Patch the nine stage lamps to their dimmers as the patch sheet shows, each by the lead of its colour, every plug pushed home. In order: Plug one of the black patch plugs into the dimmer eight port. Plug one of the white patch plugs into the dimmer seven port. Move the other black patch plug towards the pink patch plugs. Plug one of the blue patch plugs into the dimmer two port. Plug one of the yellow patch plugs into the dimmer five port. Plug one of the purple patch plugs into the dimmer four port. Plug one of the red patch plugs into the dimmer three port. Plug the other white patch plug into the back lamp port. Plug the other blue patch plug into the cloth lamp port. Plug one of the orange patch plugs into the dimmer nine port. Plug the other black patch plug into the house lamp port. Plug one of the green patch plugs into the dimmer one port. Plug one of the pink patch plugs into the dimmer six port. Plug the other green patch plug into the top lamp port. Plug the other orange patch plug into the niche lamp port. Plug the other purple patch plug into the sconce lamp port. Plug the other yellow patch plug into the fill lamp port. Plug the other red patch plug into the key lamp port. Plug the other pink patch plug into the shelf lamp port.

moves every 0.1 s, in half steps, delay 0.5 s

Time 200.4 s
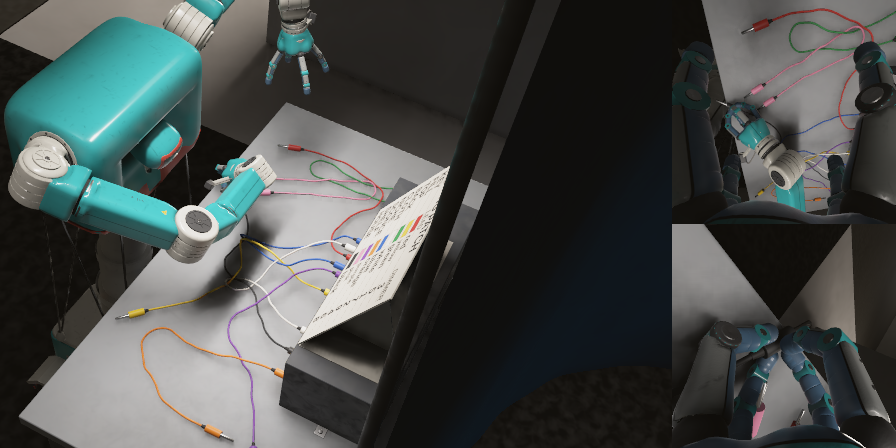C548 R476875613463571560534450580009t500484622i505500617m500506617r484500622e465821518 L515804638515599493593488534126t500573623i573500623m500427623r428500623e486760710

R505396469500504500500e508440457
R505402459500516500500e501442442
R506408450500530500500e493438425
R508416442502538501500e484436417
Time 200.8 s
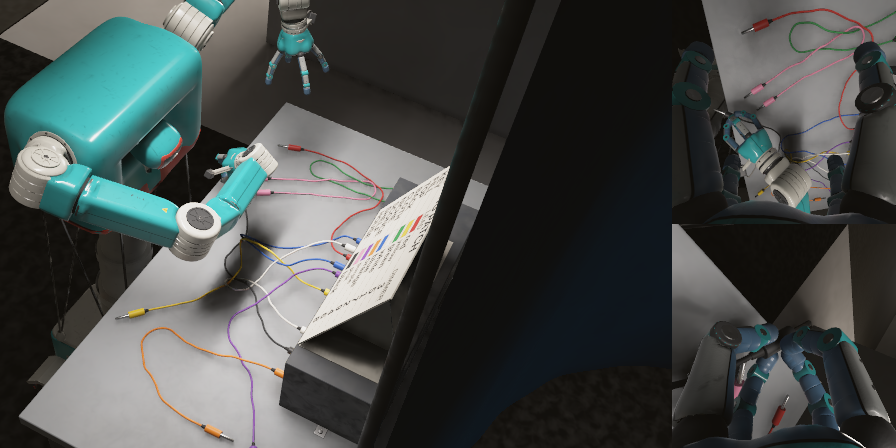C548 R477859611463571560535450579009t500484622i505500617m500506617r484500622e468812514 L515805638515599493593488534126t500573623i573500623m500427623r428500623e486760710

R507424438502540501500e475436417
R506432435499542502500e467438416
R508440431499546502500e459438419
R509448428500548500500e451440422
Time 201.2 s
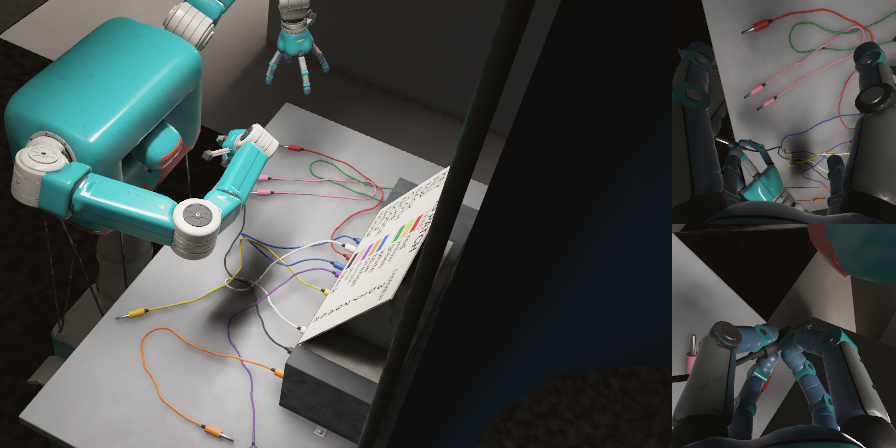C548 R478839603471571564544450575008t500484622i505500617m500506617r484500622e468799501 L515805638515599493593488534126t500573623i573500623m500427623r428500623e486761710

R512452427500548500500e444434428
R511460424500548500500e438436436
R511466424500548500500e435442444
R511470424501548503500e435450450
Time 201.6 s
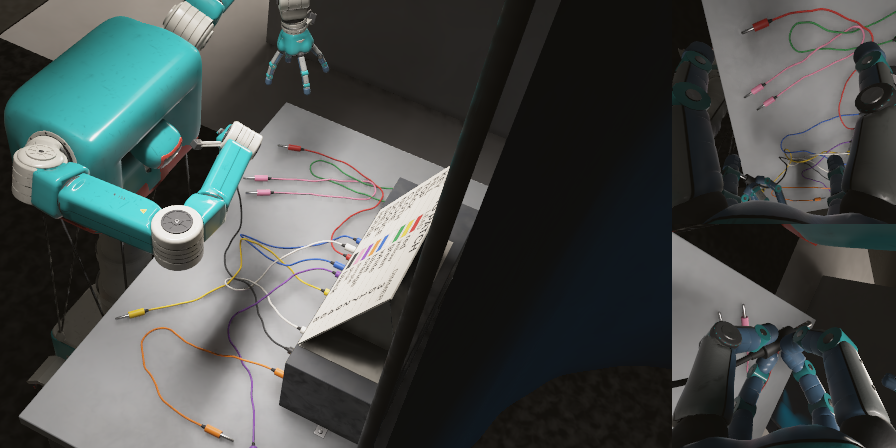C548 R481823587496571571568450553008t500484622i505500617m500506617r484500622e461785483 L515804638515599493593488534126t500573623i573500623m500427623r428500623e486760710

R514474423501550503500
R514480421500550500500
R514484421498550499500
R514488421500550500500
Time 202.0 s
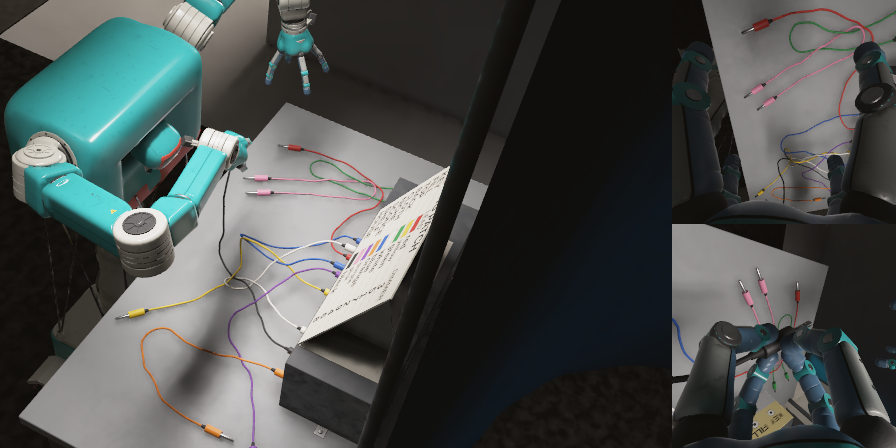C548 R483816573519570568581449530008t500484622i505500617m500506617r484500622e447771469 L515805638515599493593488534126t500573623i573500623m500427623r428500623e486760710

R514492421500550500500
R514496421499550502500
R514500421499550502500
R517502420500552500500
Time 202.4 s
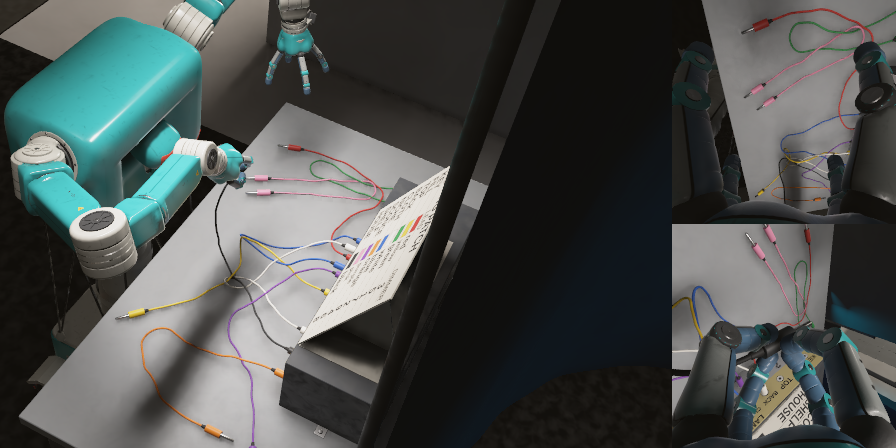C548 R487812555543570557586449498008t500484622i505500617m500506617r484500622e433763461 L515804638515599493593488534126t500573623i573500623m500427623r428500623e486760710

R517506420500550500500
R518510423500550500500
R521514422500550500500e490506493
R520518424500548500500e495508496
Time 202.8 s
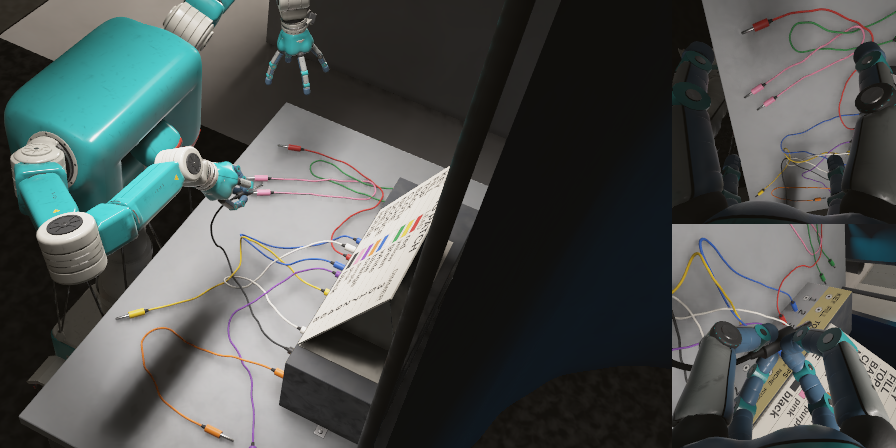C548 R491811537560570538580450466008t500484622i505500617m500506617r484500622e423762455 L515804638515599493593488534126t500573623i573500623m500427623r428500623e486760710

R521522422498548499500e502512496
R523528423498548499500
R524534425500546500500
R525540428500544500500
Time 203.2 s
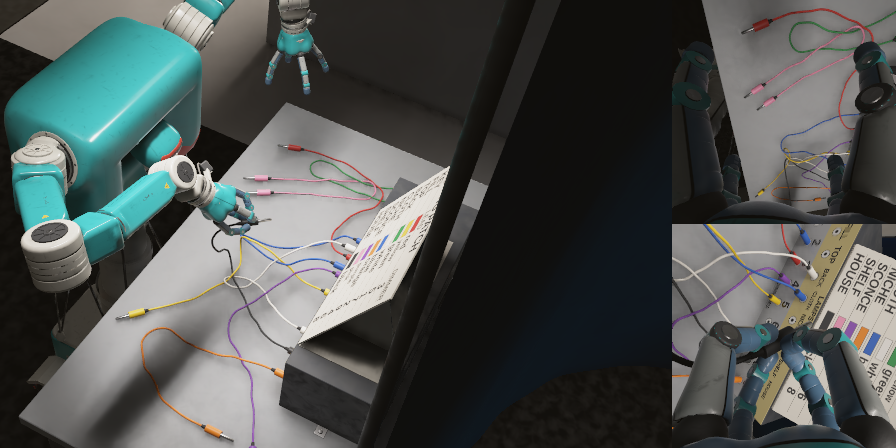C548 R495814520570570513562450439009t500484622i505500617m500506617r484500622e419764453 L515804638515599493593488534126t500573623i573500623m500427623r428500623e486760710

R525546428500542500500
R527556429500532500500
R529564434500520500500e507536494
R526570444e506538496
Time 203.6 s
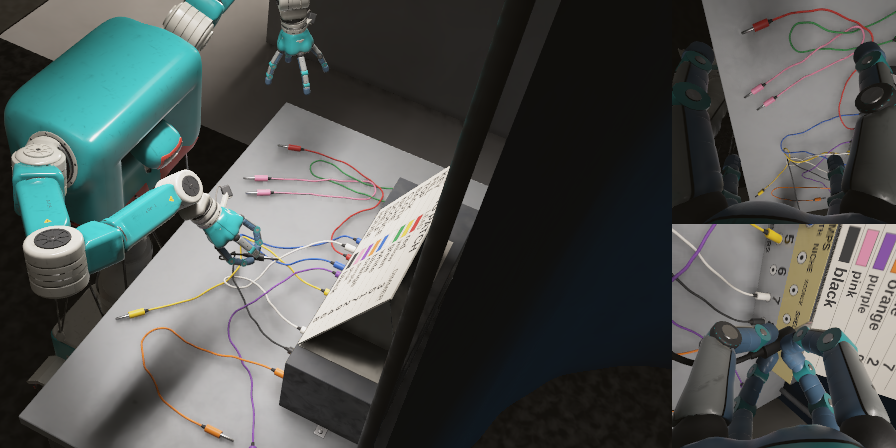C548 R500822500570570485533450420009t500484622i505500617m500506617r484500622e420768452 L515804638515599493593488534126t500573623i573500623m500427623r428500623e486760710

R525572457e506540496
R521562472498500499500r523499486
R515546485
R507522494
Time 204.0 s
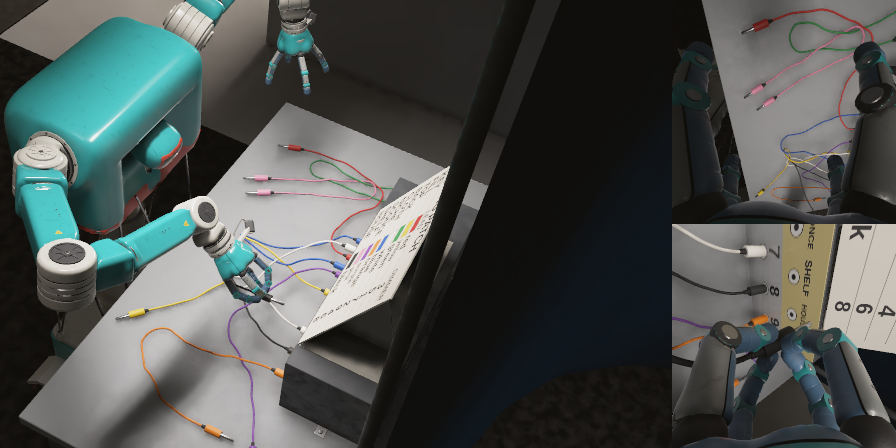C548 R506835485565570471516450415009t500484622i505500617m500506617r484500622e423776451 L515805638515599493593488534126t500573623i573500623m500427623r428500623e486760710

hold
Rr523499486
Rr523499486
R500496500r523499486
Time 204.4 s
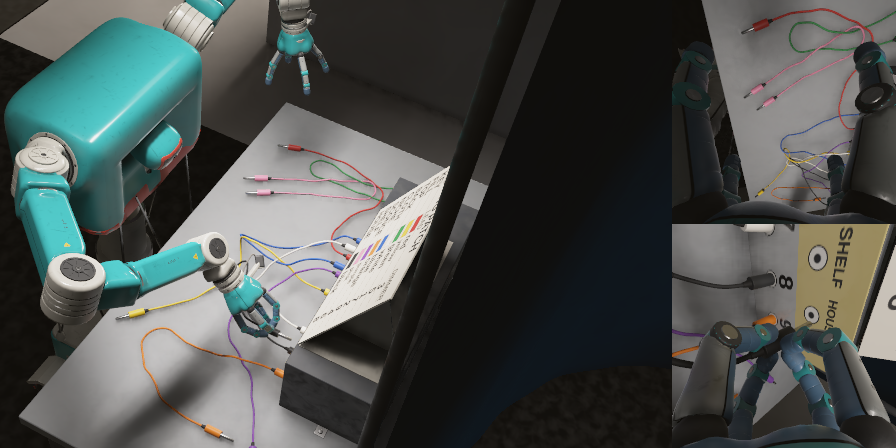C548 R510848479565570470516449415009t500484622i505500617m500506617r484500622e425784451 L515804638515599493593488534126t500573623i573500623m500427623r428500623e486761710

R505496493502498501500r523499486
R512496488r523499486
R514496489r523499486
R511496494r523499486
R509496495r523499486
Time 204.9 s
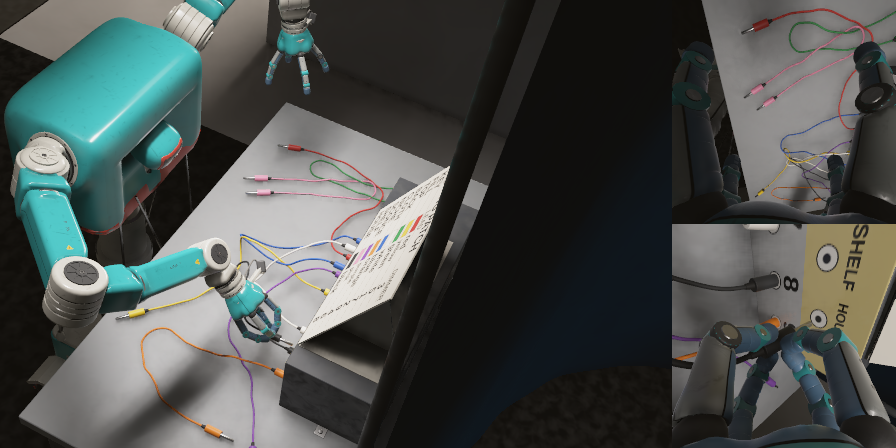C548 R511848479565570470516449416009t500484622i505500617m500506617r484500622e425785451 L515804638515599493593488534126t500573623i573500623m500427623r428500623e486761710

R508496497r523499486
R508496497r523498486
R505496498r523498486
R503496499r523498486
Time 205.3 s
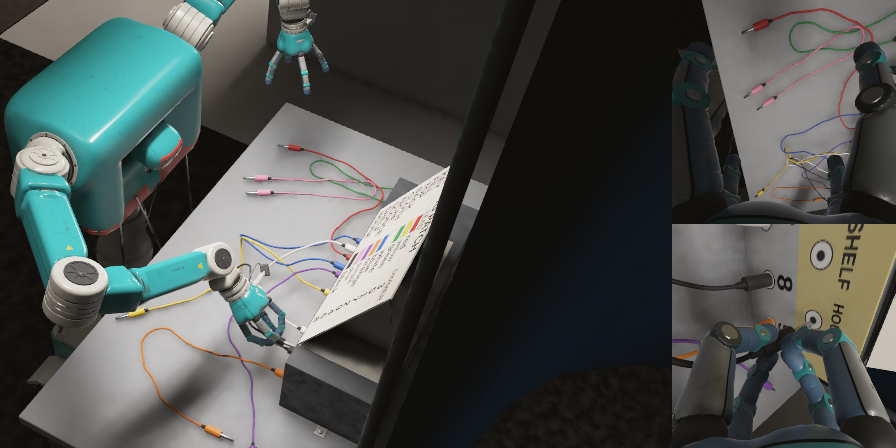C548 R513848477565570471517450415009t500484622i505500617m500506617r484500622e425785451 L515804638515599493593488534126t500573623i573500623m500427623r428500623e486761710

Rr523498486
Rr523498486
R498496499r523498486
Rr523498486
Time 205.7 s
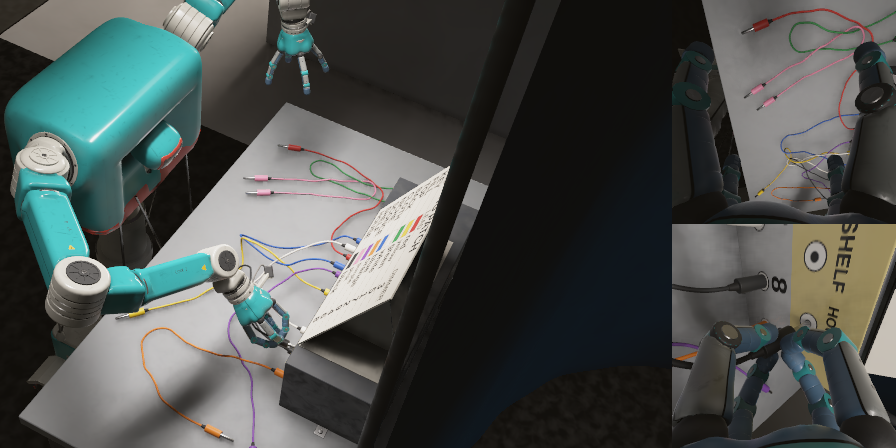C548 R515848476565570471517450415009t500484622i505500617m500506617r484500622e426785451 L515804638515599493593488534126t500573623i573500623m500427623r428500623e486761710

Rr523498486
R503496497t500519489i486500490m500485489r527498482
R511496494t500520488i484500489m500484488r529498481
R518496493t500520487i484500488m500483488r529498480
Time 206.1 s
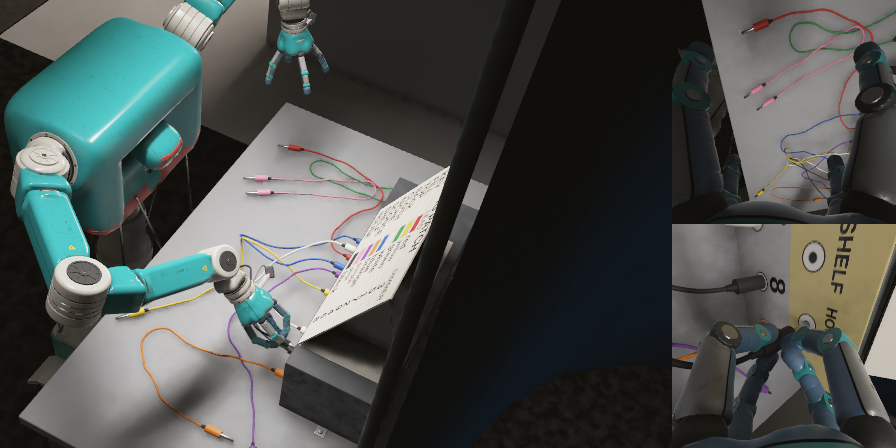C548 R515848476565570471517450415009t500484622i505500617m500506617r484500622e426785451 L515804638515599493593488534126t500573623i573500623m500427623r428500623e486761710

R524496489500500500500r529498480
R528496486r529498480
R529496484500500500500r529498480e516496509
R531496483r529498480
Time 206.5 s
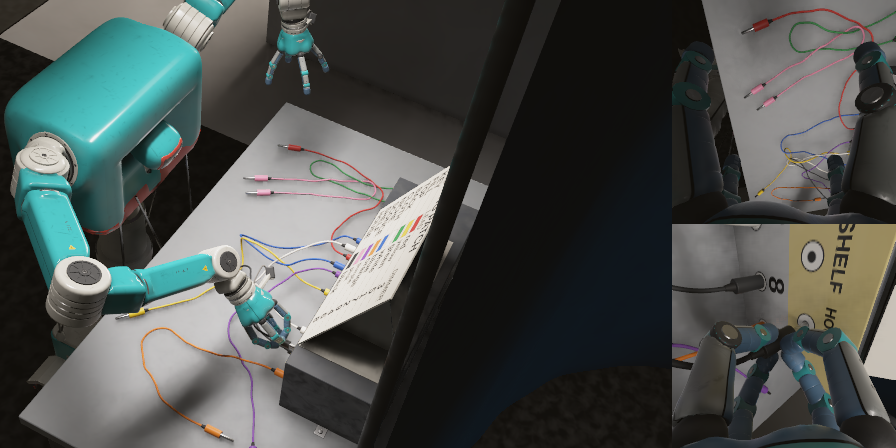C548 R517848475565571472517450415008t500484622i505500617m500506617r484500622e427785451 L515804638515599493593488534126t500573623i573500623m500427623r428500623e486761710

R525496487t500519488r529498480
R518496488
hold
hold
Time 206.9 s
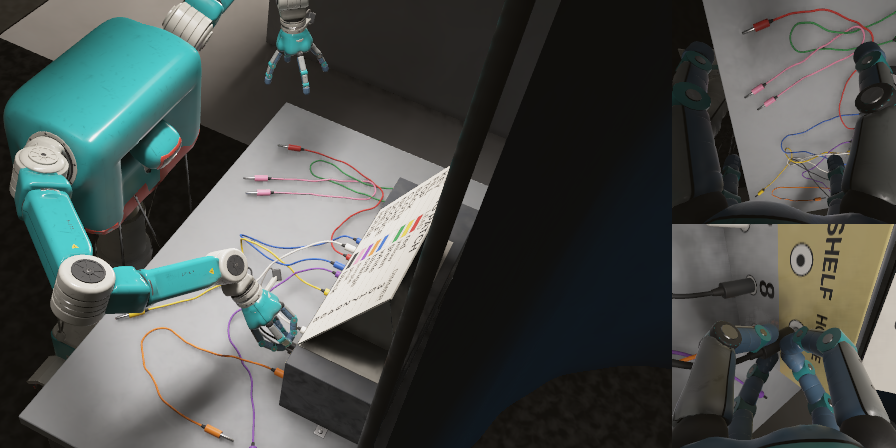C548 R520848474564571472518451415008t500485622i505500616m500506617r484500622e429785453 L514804638516598493593488534126t500573623i573500623m500427623r428500623e486760710

R508496492t500515491i488500492m500487491r523500486 L528512486499496493500t500496500i496500500m500504500r505500500
R499496497t500505497i496500497m500495497r509500496 L552528475499492487500t500488500i488500500m500512500r512500500
R494492499t500499500i501500500m500501500r499500500 L570540465497490481500i488500500m500512500r512500500e532478470
R488484502t500498500i502500500m500502500r498500500 L578544462496490479500t500491500i489500500m500511500r511500500e542482464
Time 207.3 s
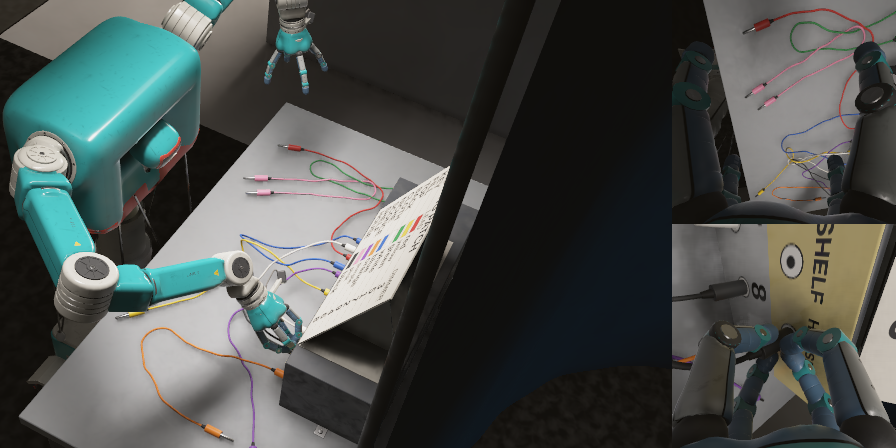C548 R521848474564572472518451415008t500484622i505500616m500506617r484500622e430785453 L514804638516598493593488534126t500573623i573500623m500427623r428500623e486760710

R474470509t500498500i502500500m500503500r497500500 L579550463495490476500t500494500i489500500m500511500r511500500e545482456
R459456515t500497500i503500500m500503500r497500500 L580548461493490475500t500494500i489500500m500511500r512500500
R440450518t500494500i512500503m500512503r493500500 L578550460493490475500t500494500i489500500m500511500r511500500
R429450517503500499500t500494500i514500504m500514504e448464484 L580552461494490478500t500494500i489500500m500511500r511500500e557502444
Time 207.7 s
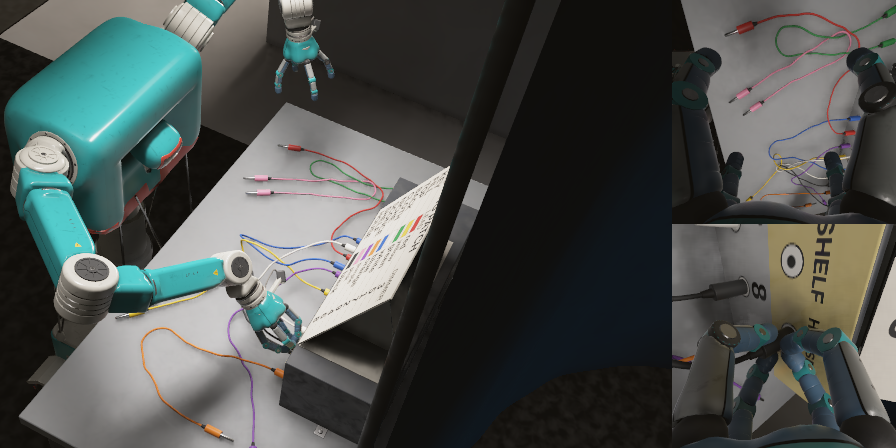C548 R521848473565571472518450415011t500482622i506500617m500507618r483500622e429785452 L524810633524597493590481539112t500563624i562500624m500438624r438500623e489756706

R420452513514502497500t500496501i514500505m500513504r495500501e428464480 L582554461494490478500t500493500i489500500m500511500r512500500
R415452509528504495500t500498501i509500503m500509503r497500501e404472476 L581554463492490477500t500492500i489500500m500512500r512500500
R416454503536504492500t500499501i506500502e389476480 L579556463492490477500t500491500i488500500m500512500r512500500
R417456501541504491500t500499500m500503501 L578556462492490479500t500491500i488500500m500512500r512500500
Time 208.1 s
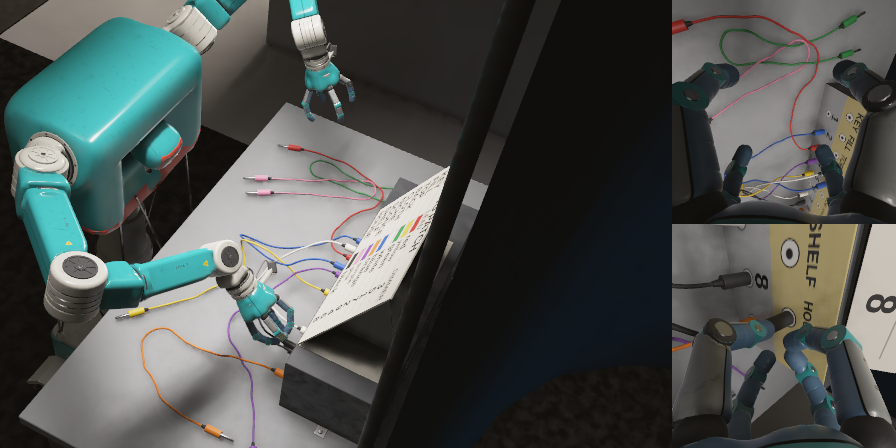C548 R513840476565571472517450415020t500478622i511500618m500512618r479500622e423780450 L542821624540591491583468546092t500555624i550500624m500450623r451500623e500753696

R419456500542504494500r499500500 L579560464492492479500t500490500i492500500m500506500r506500500
R419456500544506495500 L577562468492492479500t500488500i494500500m500506500r506500500
R420458498544506495500 L572564470492492479500t500487500i496500500m500504500
R420460498545504496500 L564562473493492482500t500494498i489500497m500511497r511500497
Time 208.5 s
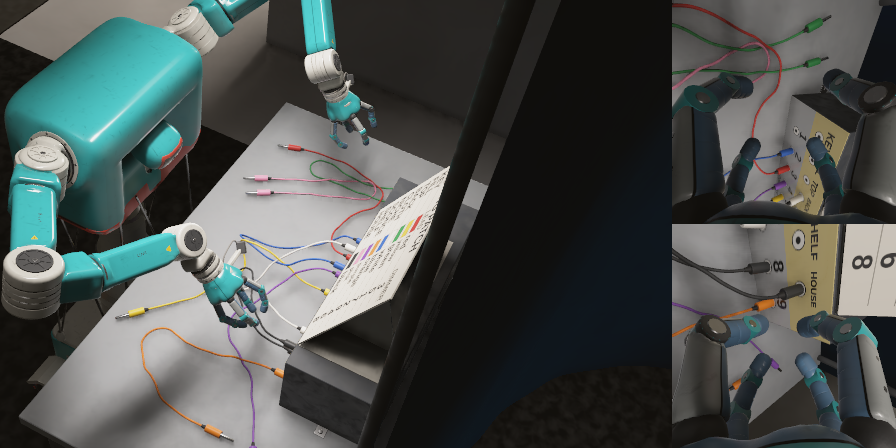C548 R495831479567572483513465407037t500474623i524500622m500525623r474500623e404773446 L559834616554584491573458554069t500546624i538500624m500463624r464500623e512756682

R423460497545504498500 L551554483495496487500t500496500i498500500m500502500r501500500
R424460495546504498500 L535542489t500498500r499500500
R425462496548504499500e400506550 L517522496i503500501m500497501
R426462494548506499500e411522551 L504504500
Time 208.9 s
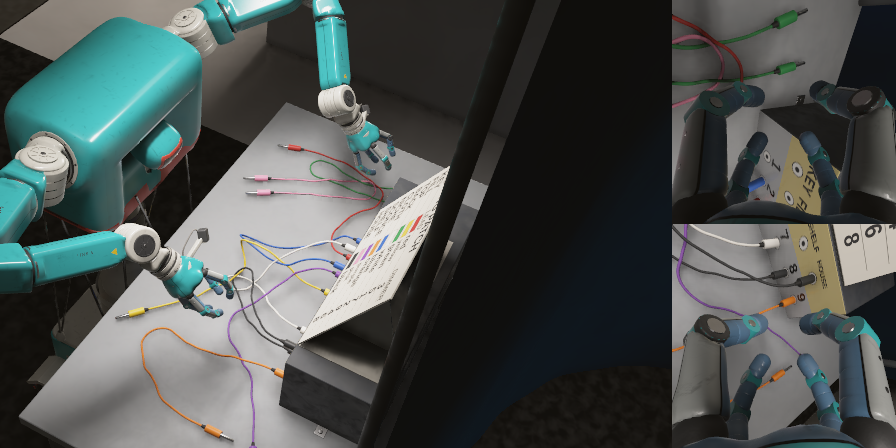C548 R478822479571571503508496400039t500473623i526500623m500526623r473500623e376769448 L576848608566575490564452560048t500532624i529500624m500471624r472500623e522766670

R430464496550504500500e421534546
R431466498554502502500
R438468497554500502500
R445472496553500503500
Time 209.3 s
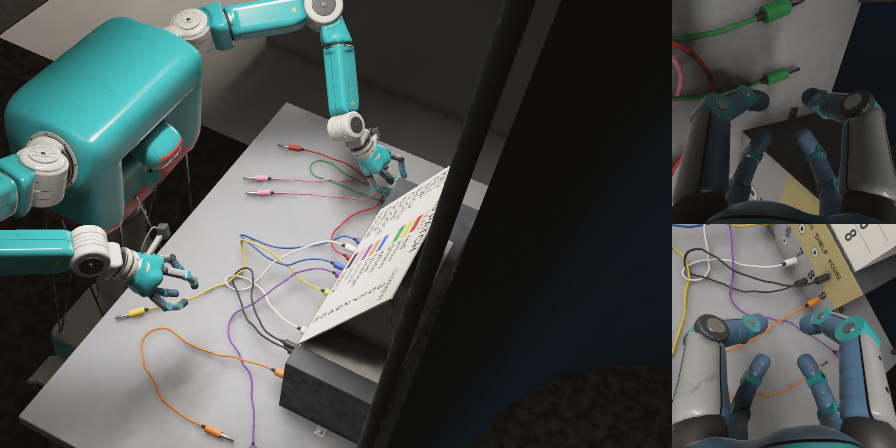C548 R462814479573565523504530405039t500473623i526500623m500526623r473500623e352768459 L584858605570571489560450563040t500528624i526500623m500474623r474500623e526775664

R460478498548498505500
R476486500538498503500
R491492500521500502500
R496496498508500501500
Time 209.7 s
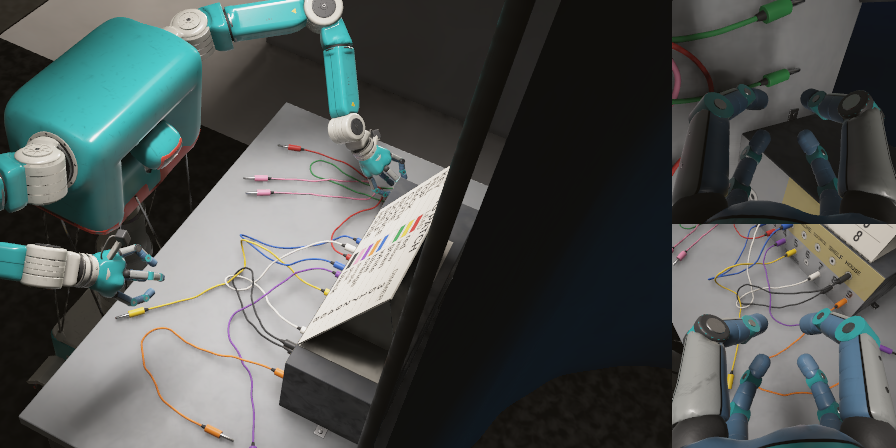C548 R447807479574551544502563423039t500473623i526500623m500526623r473500623e337775468 L584858605570571489560450563041t500527623i526500623m500473623r474500623e526775664

hold
hold
hold
hold
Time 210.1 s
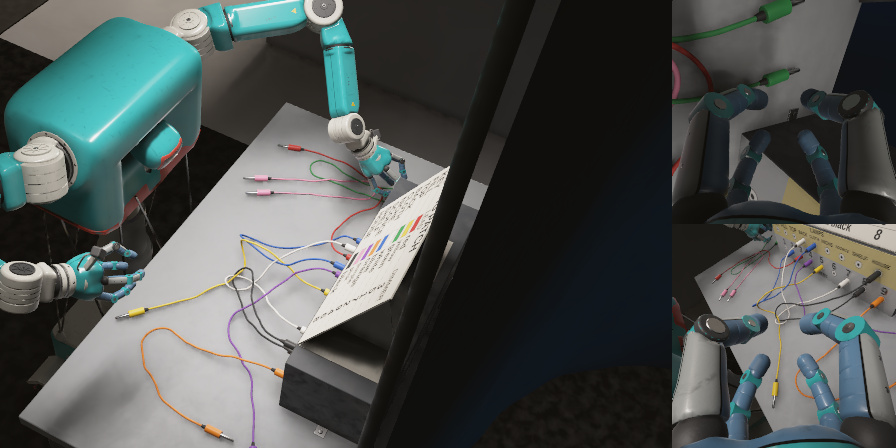C548 R442804479573539557500582443039t500473623i526500623m500526623r473500623e334778471 L584858605570571489560450563041t500527623i526500623m500473623r474500623e526775664

R499498502
hold
R499498502
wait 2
Rt500496500i505500500m500505500r496500500 L530512496
Rt500487500i513500500m500513500r487500500 L560528493
Rt500480500i521500500m500521500r479500500 L563546495
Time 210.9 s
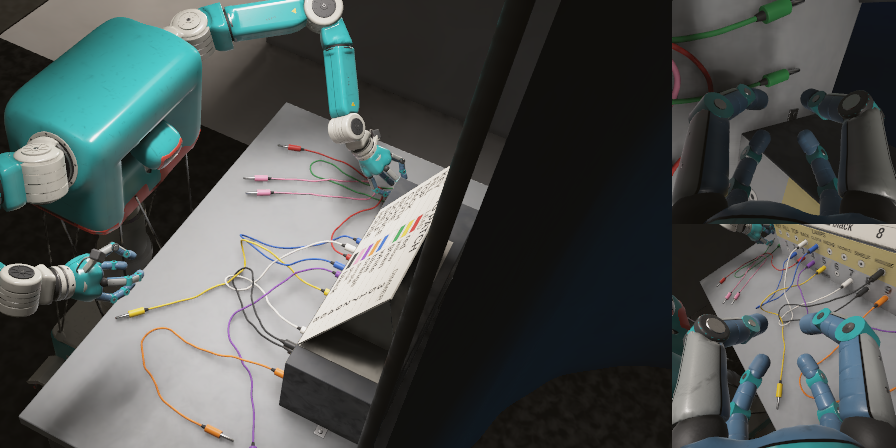C548 R442804479572539557500583444039t500473623i526500623m500526623r473500623e334778471 L584858605570571489560450563041t500527623i526500623m500473623r474500623e526775664

Rt500475500i526500500m500526500r474500500 L550554495
Rt500476500i528500500m500528500r472500500 L529550497
Rt500473499i524500500m500524500r476500500 L514536497
Rt500482500i519500499m500519499r481500499 L504518500
hold
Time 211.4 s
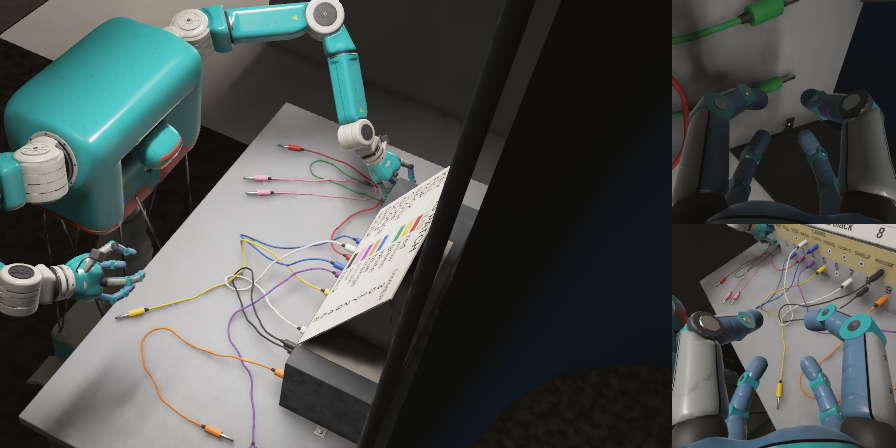C548 R442805479572539557500583444069t500458623i541500623m500541623r459500624e334778471 L595866604570571490560450563041t500527623i526500623m500473623r474500623e528781658

Rt500497500 L499500502
Li502500500
Lt500495499i496500500m500503500r504500500
L498500504t500487499i489500500m500511500r512500500
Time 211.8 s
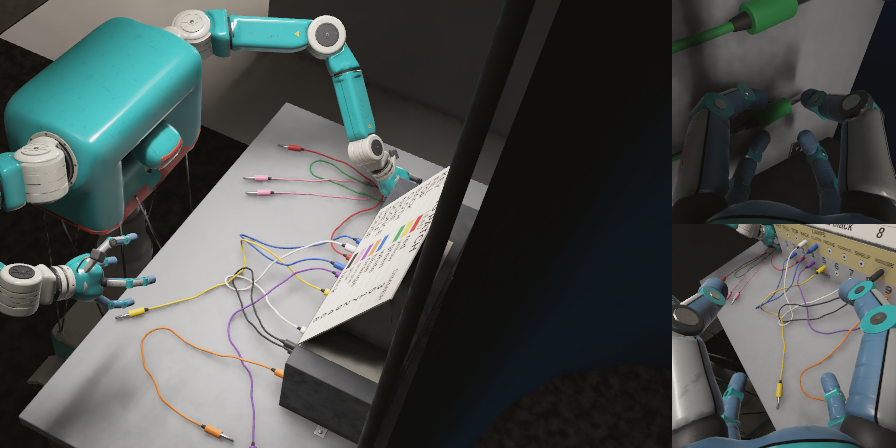C548 R441804479572539557500583443124t500430623i567500624m500568624r432500624e334778471 L599872603570571489560450563040t500527623i526500623m500474623r474500623e529788654

L498500506500498500500t500488500i489500500m500511500
Lt500489500i489500500m500511500r512500500
Lt500499498i494500497m500505497r505500497
L498496499t500495495i486500492m500513492r511500493
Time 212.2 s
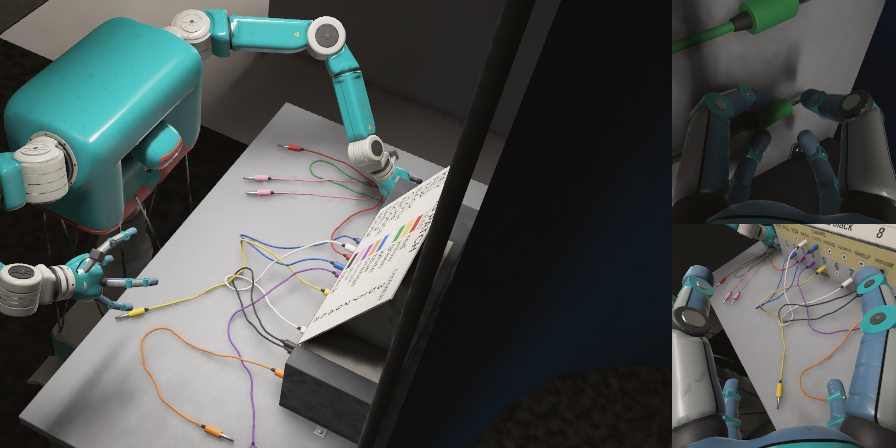C548 R441804479572539557500583444126t500427623i572500623m500573623r427500623e334778471 L599872603570571489560450563038t500526623i525500623m500475623r474500623e529788655

Lt500490492i478500485m500522485r517500487
Lt500489493i477500485m500523486r516500489
Lt500493496i478500486r510500493
Lt500496497m500521487r508500495
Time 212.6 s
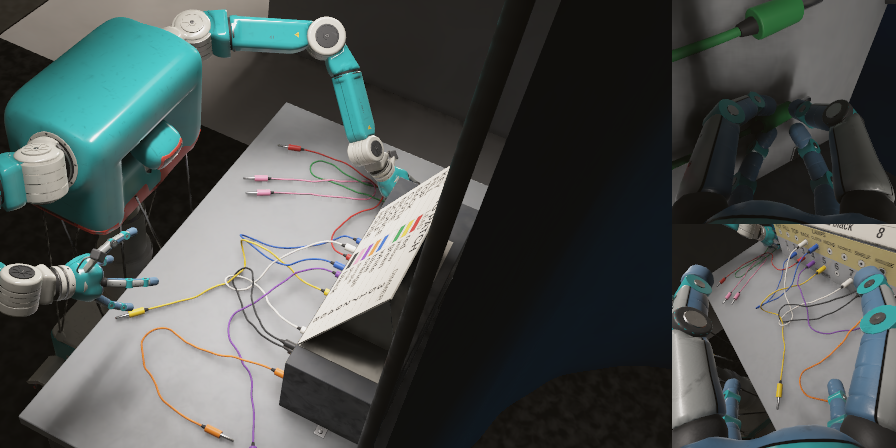C548 R442804479572539557500583444126t500427623i573500623m500573623r427500623e335778471 L598873604570571490559450563019t500514622i517500624m500482624r487500622e529789655

hold
hold
Lt500496498
hold
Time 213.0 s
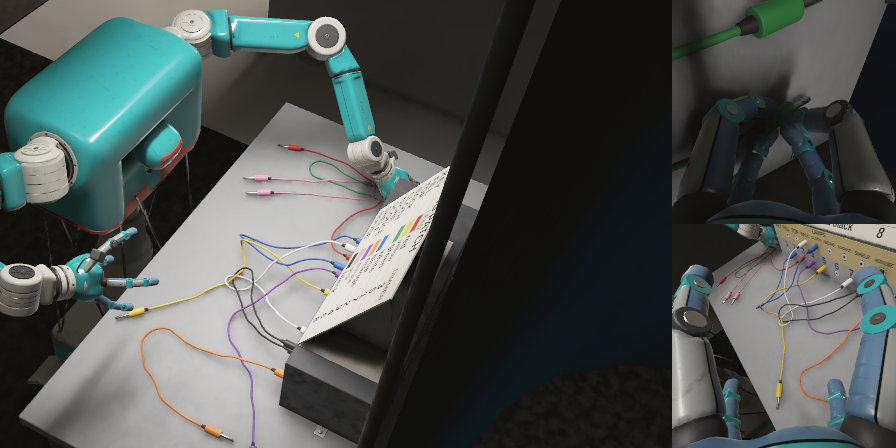C548 R442804479572539557500583444126t500427623i573500623m500573623r427500623e335778471 L598873603570571490559450563010t500507617i516500622m500484622r495500616e529789655

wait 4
L494472499e497474501
L484446497
L463428490501504498500
L439428485501510498500
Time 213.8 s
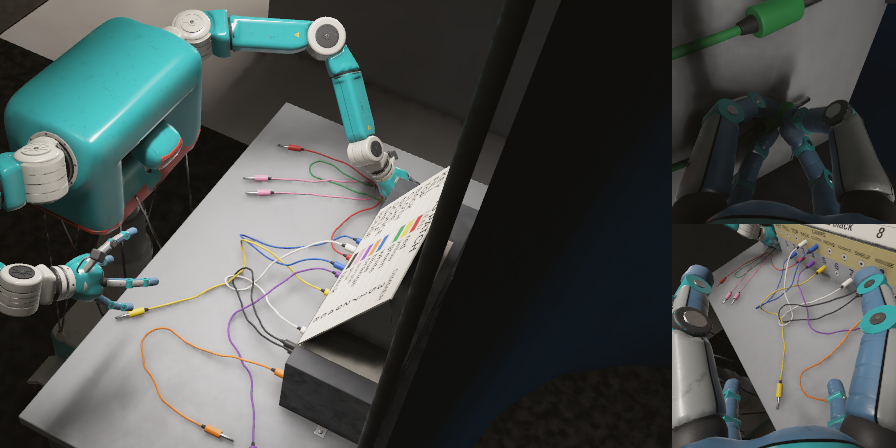C548 R442804479572539557500583444126t500427623i573500623m500573623r427500623e335778471 L598873603570571490559450563011t500508618i516500622m500484621r495500616e529789655

L420438478500514500500
L407452473500514500500
L401468466499516497500
L401480462499518497500
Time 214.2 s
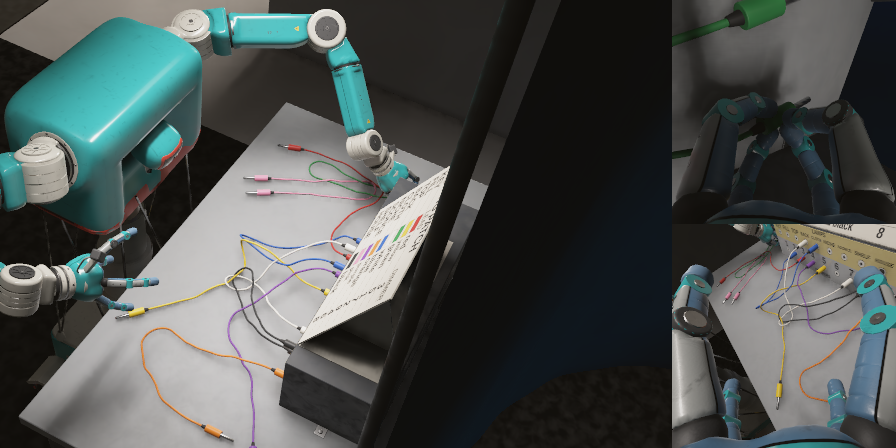C548 R442805479572539557500583444126t500427623i573500623m500573623r427500623e335778471 L593862602570570489560450562011t500508618i516500622m500484621r496500616e528781657

L403494458499518497500e502498486
L411510453499518497500e507506473
L439532445499516497500
L469550445498512499500t500493497i476500486m500523487r510500495
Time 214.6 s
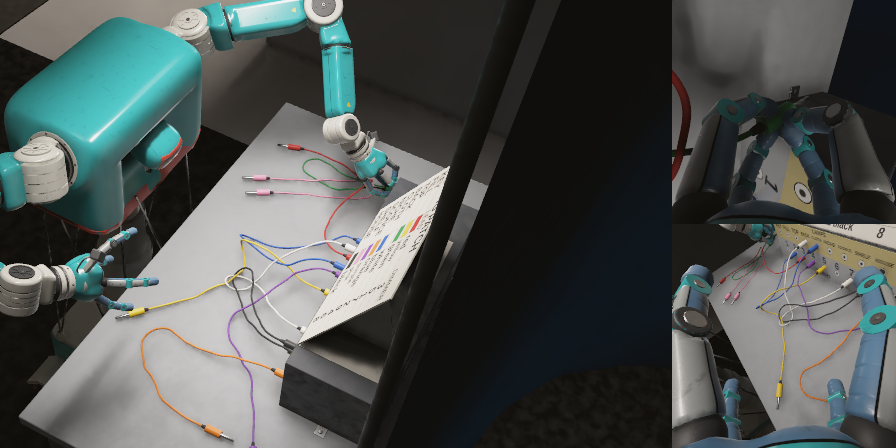C548 R441804479572539557500583444126t500427623i573500623m500573623r427500623e335778471 L575854597570569481566449556011t500508618i516500622m500484621r496500616e526773663

L499548456
L518534473500502500500i475500485
L516514489t500493496m500524486r511500493
L505502498t500492496i474500485
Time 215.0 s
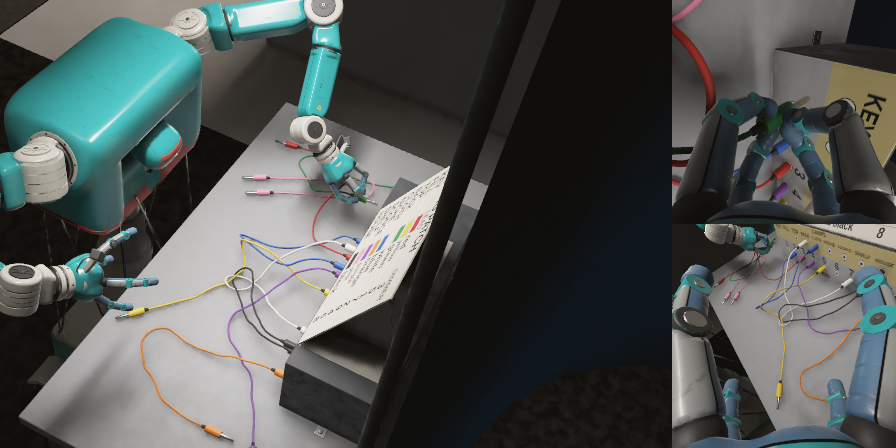C548 R441804479572539557500583443126t500427623i573500623m500573623r427500623e335778471 L557858585568568471572448546010t500508618i516500622m500484621r495500616e527775657

hold
hold
Li474500484
hold
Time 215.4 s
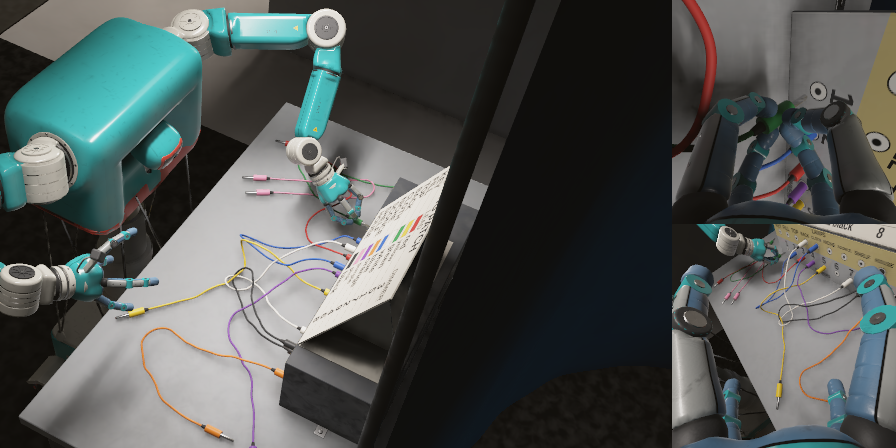C548 R442805479572539557500583444126t500427623i573500623m500573623r427500623e334778471 L559865580567568470572448545010t500507618i517500623m500484622r496500617e529782651

hold
hold
hold
hold
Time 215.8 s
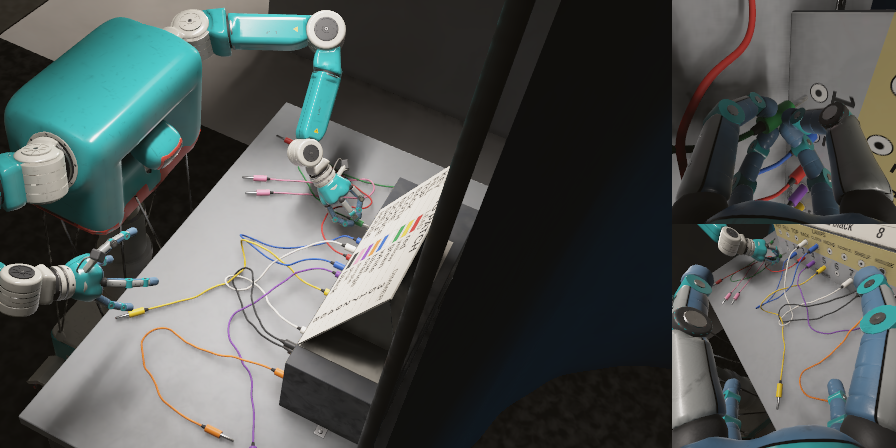C548 R442804479572539557500583444126t500427623i573500623m500573623r427500623e334778471 L559865580567568470572448545009t500507619i517500623m500485622r496500617e529782651

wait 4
L503494499498500495500
L508492497494500489500
L511494496496500489500
L511496496
L509496495
L506496496
L506496496
L506496496
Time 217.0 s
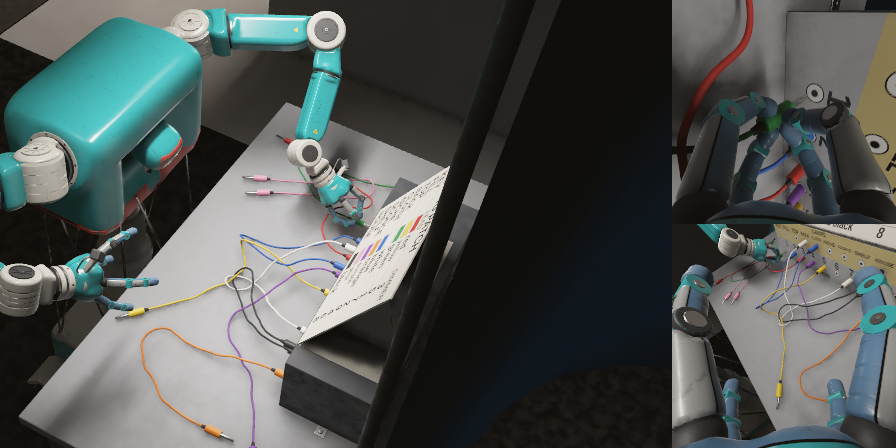C548 R442804479572539557500583444126t500427623i573500623m500573623r427500623e334778471 L560864579570564468570446547009t500507619i517500623m500485622r496500617e529784651

hold
Lt500492495
hold
hold
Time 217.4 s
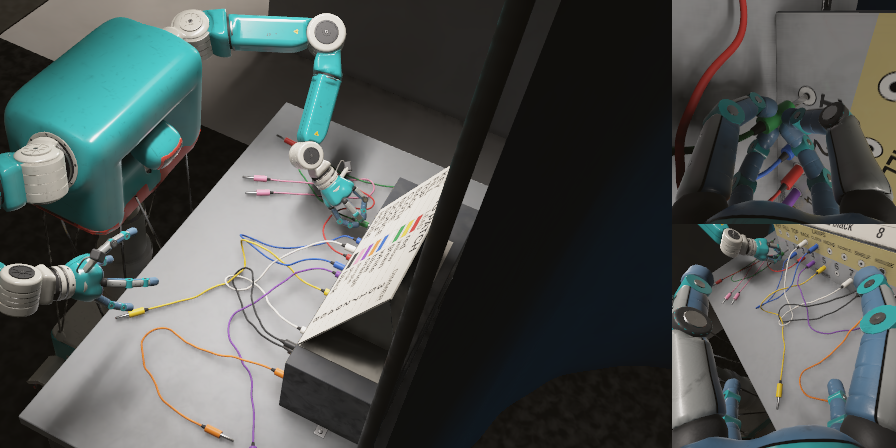C548 R442804479572539557500583444126t500427623i573500623m500573623r427500623e334778471 L562864578571563468569445547009t500507619i517500623m500485622r496500617e529784650

hold
hold
hold
hold
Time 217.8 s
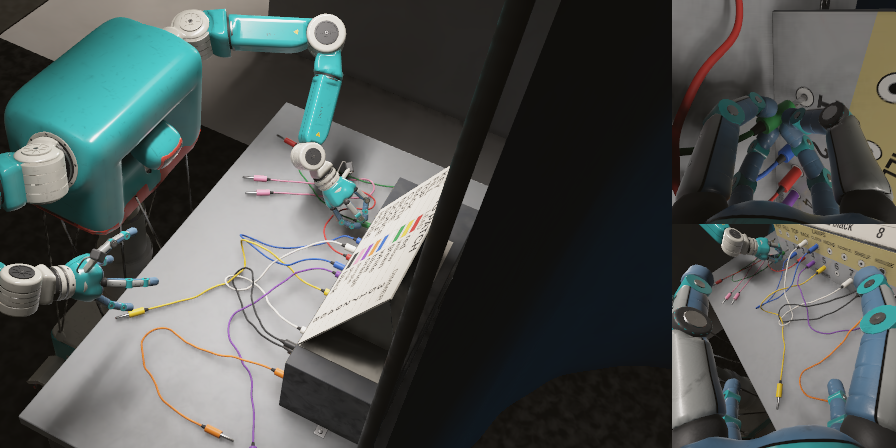C548 R442804479572539557500583444126t500427623i573500623m500573623r427500623e334778471 L563864578571563468569445547009t500507619i517500623m500485622r496500617e529784650

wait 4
L508496497t500490493i471500481m500527482r514500490
L518496495t500488492i468500478m500529480r516500488
L523498492t500488491i468500477m500530479r517500487
L528496490
L533496488
L533496488i467500477r516500488
L533498488e500496485
L523498492e500496485
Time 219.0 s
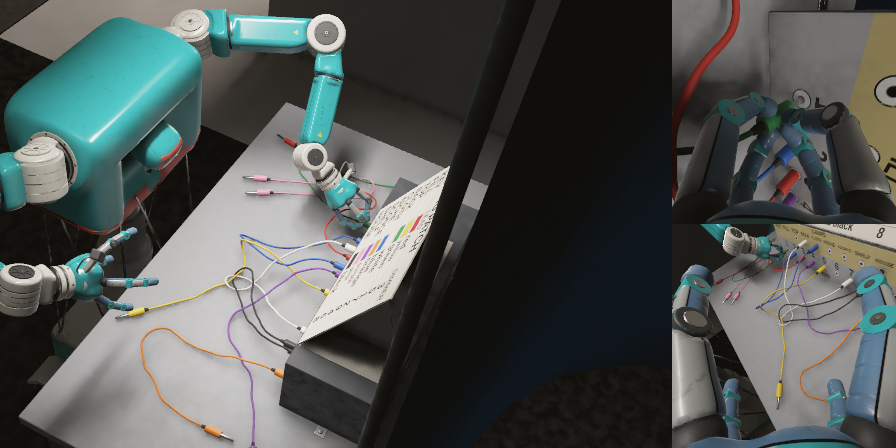C548 R441804479572539557500582443126t500427623i573500623m500573623r427500623e334778471 L565864577571563468570445546008t500506619i517500623m500485622r496500616e529784649

Re501504498 L519496495m500529480e498502495
hold
hold
hold
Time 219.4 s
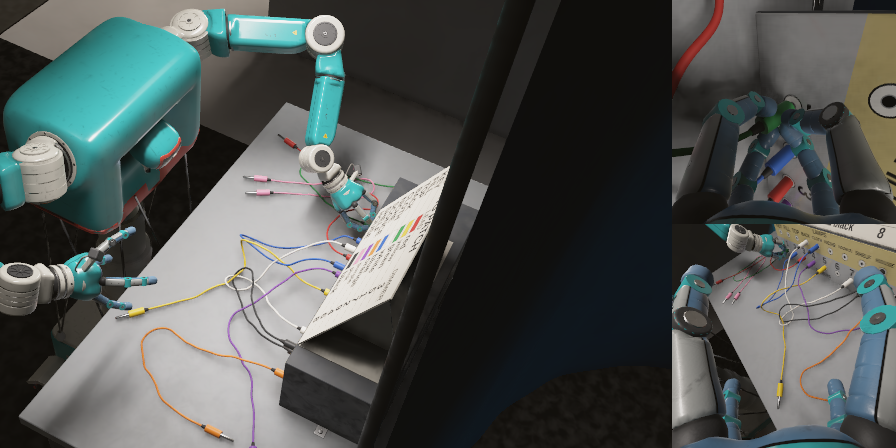C548 R441804479572539557500582443126t500427623i573500623m500573623r427500623e334778471 L569864575570564468570446546007t500506618i517500623m500486621r496500616e529784647

hold
L519498495499498497500
hold
hold
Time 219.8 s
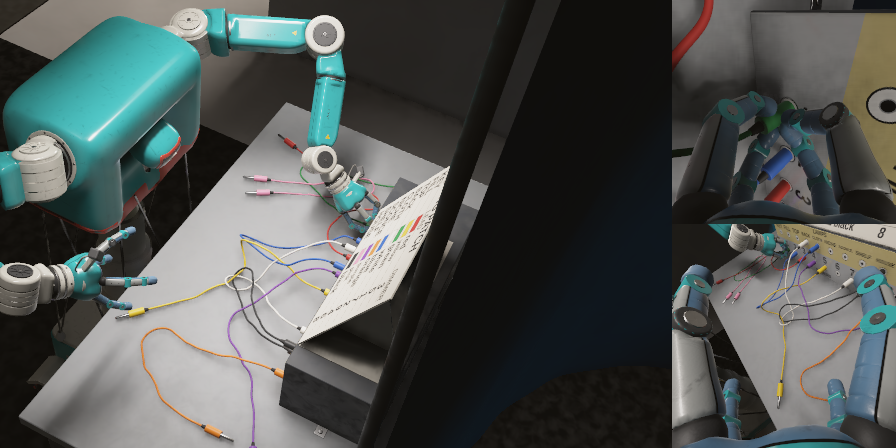C548 R441804479572539557501582443126t500427623i573500623m500573623r427500623e334778471 L569864575570564468570446546007t500506618i517500623m500486621r496500616e529784647

hold
hold
hold
hold
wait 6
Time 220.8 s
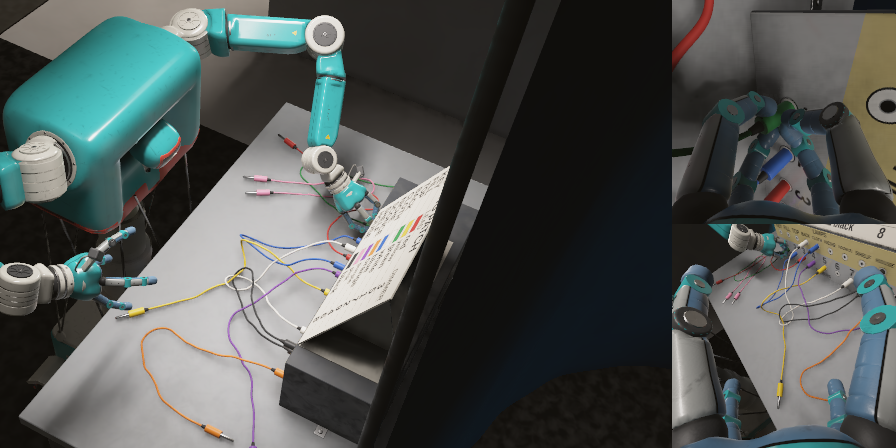C548 R441804479572539557501582443126t500427623i573500623m500573623r427500623e334778471 L569864575570564468570446546007t500506618i517500623m500486621r496500616e529784647

hold
hold
hold
hold
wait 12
